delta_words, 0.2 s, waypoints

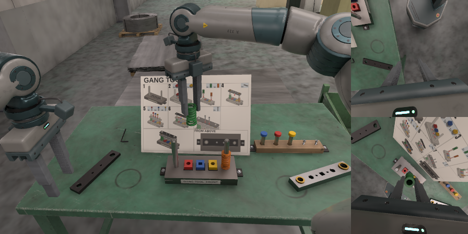R 21 378 627, 0 100 -1, 87 0 50, 33. L -294 397 378, 0 100 0, -8 0 -100, 57. Base. Camera 1485, -4 54 84, 100 7 0

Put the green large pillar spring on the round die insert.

R left 43 down 8 near 17 tipaway 0 close 33 L right 0 B500500500
